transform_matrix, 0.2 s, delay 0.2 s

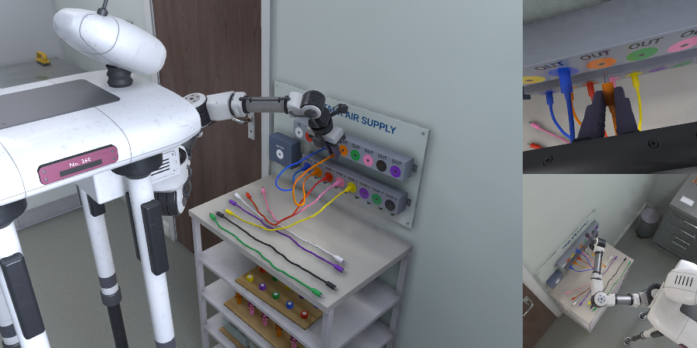R 828 -62 270, 53 1 -85, 1 -100 -1, 13. Base. Camera -256 -932 924, 59 66 -47, 75 -66 0
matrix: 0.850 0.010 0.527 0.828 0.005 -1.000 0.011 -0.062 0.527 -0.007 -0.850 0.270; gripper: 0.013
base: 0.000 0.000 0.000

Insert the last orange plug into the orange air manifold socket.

matrix: 0.860 0.001 0.510 0.835 0.000 -1.000 0.002 -0.060 0.510 -0.002 -0.860 0.271; gripper: 0.000
